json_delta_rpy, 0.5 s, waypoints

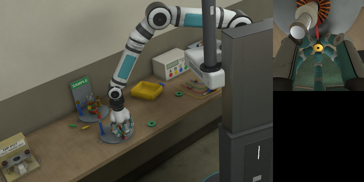R 158 578 48, 0 0 -100, -64 -77 0, 25, tips 0 -21 147, 19 -7 147, 12 17 146, -12 16 146, -20 -7 147. Base. Camera -1180 730 1078, 84 -16 -51, -27 -95 -14

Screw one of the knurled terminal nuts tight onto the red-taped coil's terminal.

{"arm": {"position": {"x": -0.1, "y": 0.4, "z": -0.4}, "rotation": {"roll": 0.2, "pitch": -0.3, "yaw": -13.6}, "grip": 0.03, "thumb": {"thumb_x": 0.0, "thumb_y": 5.0, "thumb_z": -0.2}, "index": {"index_x": -4.0, "index_y": 1.9, "index_z": -0.2}, "middle": {"middle_x": -3.7, "middle_y": -5.7, "middle_z": 0.2}, "ring": {"ring_x": 3.8, "ring_y": -4.0, "ring_z": 0.2}, "little": {"little_x": 4.6, "little_y": 1.6, "little_z": -1.1}}, "base": {"forward": -0.1, "left": -0.1, "turn_left": 0.0}}
